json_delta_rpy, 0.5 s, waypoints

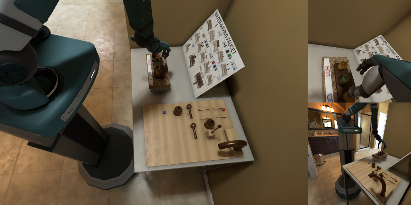R 303 427 172, 0 0 -100, 53 85 0, 50, tips 15 14 124, 24 80 125, 7 79 125. Base. Camera 408 -140 772, -10 46 -88, 97 26 2

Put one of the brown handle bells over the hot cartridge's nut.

{"arm": {"position": {"x": 70.5, "y": -86.5, "z": -20.7}, "rotation": {"roll": 0.0, "pitch": -0.2, "yaw": -12.7}, "thumb": {"thumb_x": 0.1, "thumb_y": -0.4, "thumb_z": 0.1}}}
